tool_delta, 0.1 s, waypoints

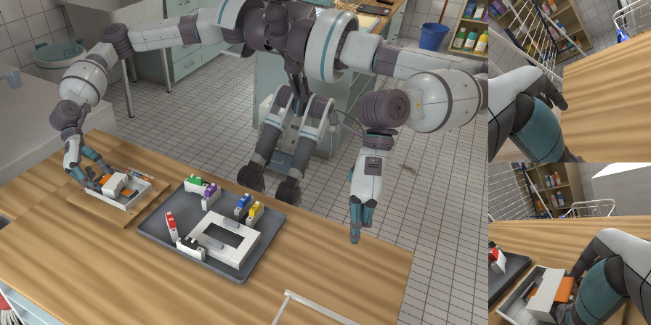R -436 792 890, 71 68 -20, -27 0 -96, 23, tips 22 28 153, 22 88 154, 9 54 91. L 259 631 586, 1 100 1, 19 -1 98, 61, tips 21 -3 153, 21 -113 155, 9 -54 93. Camera 848, 1 63 78, 100 -1 0

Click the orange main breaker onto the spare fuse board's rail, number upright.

R515500486499499500485t501516497i502485497m500499495 L501500500500500500499t500500500i500500500m500500500
